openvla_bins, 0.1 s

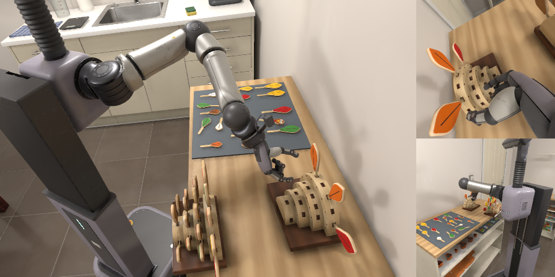R 221 75 735, 95 21 22, -21 98 -2, 34, tips 13 8 105, 12 71 105, 5 37 62, -8 34 55. Base. Camera 712, -11 -74 -67

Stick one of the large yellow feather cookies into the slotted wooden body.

128 114 139 119 115 135 107 128 128 128 128 128 128 128 128 128 128 128 128 128 128 128
